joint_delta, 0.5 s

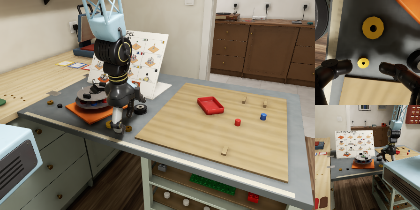R joints 17 36 4 132 2 4 -18, 559 -106 32, 15 1 -99, 99 5 15, 47, tips 0 -40 159, 30 122 160, 0 31 160, -30 125 157. Torso joints 549. Camera -69 -413 474, 84 25 -48, 28 -96 -2

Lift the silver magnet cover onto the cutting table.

R344455453416496663652494t500505499i500504496m500500500r500500499
